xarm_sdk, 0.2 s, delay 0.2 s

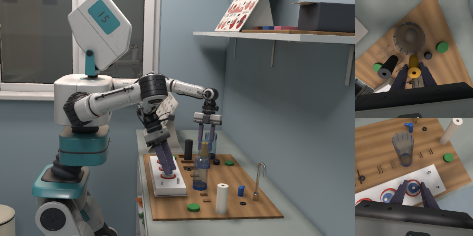R 391 -158 84, 38 -20 -90, -47 -88 0, 43. L 582 138 85, -8 -16 -99, 90 -43 0, 39. Base. Camera 252 -1618 619, 11 97 -22, 99 -10 5
right.set_servo_cartesian([391.3, -158.2, 84.0, 180.0, -25.2, -27.9])
right.set_gripper_position(288)
left.set_servo_cartesian([582.5, 137.9, 84.9, -179.9, 9.9, 64.6])
left.set_gripper_position(261)
base.move(0.0, 0.0, 0.0)

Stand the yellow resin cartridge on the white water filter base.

right.set_servo_cartesian([395.1, -161.6, 91.0, 179.8, -24.8, -27.8])
right.set_gripper_position(290)
left.set_servo_cartesian([583.6, 137.8, 95.9, -179.9, 10.0, 64.6])
left.set_gripper_position(184)
base.move(-0.2, 0.0, 0.0)
